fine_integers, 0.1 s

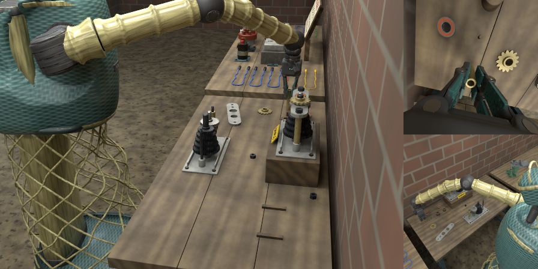R 874 252 78, -2 0 -100, -99 15 2, 14. Base. Camera 663 -1577 784, -8 89 -44, 100 8 -3
87377,25173,7807,20410,-23736,-195,1401,0,0,0

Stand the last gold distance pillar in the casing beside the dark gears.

87336,25248,8376,20416,-23740,-199,14,11,0,5
